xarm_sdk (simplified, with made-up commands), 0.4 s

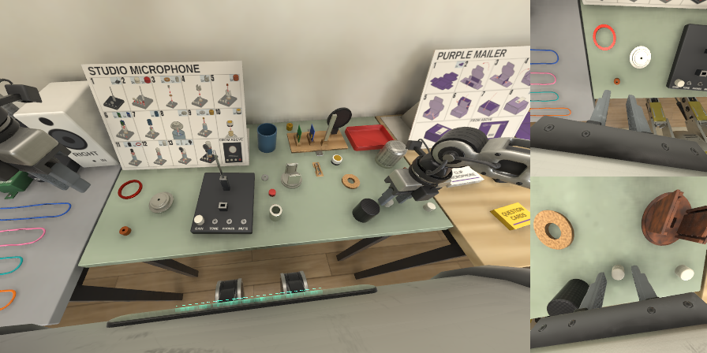R 306 -390 28, 0 0 -100, 0 -100 0, 44. L 331 340 192, 0 0 -100, -25 -97 0, 28. Base. Head -6 55. Camera 112 -8 475, 57 -6 -82, -11 -99 0
right.set_servo_cartesian([306.3, -389.9, 27.5, -179.8, 0.1, 0.2])
right.set_gripper_position(337)
left.set_servo_cartesian([330.8, 339.9, 191.6, 179.9, -0.1, -14.7])
left.set_gripper_position(217)
base.move(0.0, 0.0, 0.0)
head.move(-6.0, 55.0)

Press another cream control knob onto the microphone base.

right.set_servo_cartesian([306.4, -389.2, 16.2, -179.9, 0.0, -0.3])
left.set_servo_cartesian([330.8, 339.9, 191.5, 179.9, -0.1, -15.2])
